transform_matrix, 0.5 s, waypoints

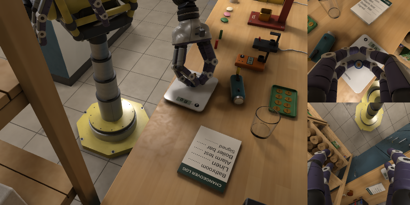R 398 -245 274, 0 0 -100, 7 100 0, 202, tips 29 -117 235, 29 116 235, -29 116 235, -29 -116 235. L 716 100 62, 53 -19 -82, -35 -94 0, 0, tips 29 14 230, 29 -12 228, -29 -27 234, -29 27 234. Camera 1242 -495 733, -57 41 -72, 59 81 -1
right matrix: -0.998 0.070 0.000 0.398 0.070 0.998 0.000 -0.245 0.000 0.000 -1.000 0.274; gripper: 0.202; thumb: 0.029 -0.117 0.235; index: 0.029 0.116 0.235; middle: -0.029 0.116 0.235; ring: -0.029 -0.116 0.235
left matrix: 0.773 -0.346 0.532 0.716 -0.287 -0.938 -0.194 0.100 0.566 -0.003 -0.824 0.062; gripper: 0.000; thumb: 0.029 0.014 0.230; index: 0.029 -0.012 0.228; middle: -0.029 -0.027 0.234; ring: -0.029 0.027 0.234

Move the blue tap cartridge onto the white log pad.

left matrix: 0.771 -0.338 0.540 0.715 -0.277 -0.941 -0.193 0.100 0.573 -0.001 -0.819 0.096; gripper: 0.027; thumb: 0.029 0.027 0.235; index: 0.029 -0.026 0.235; middle: -0.029 -0.026 0.235; ring: -0.029 0.025 0.234
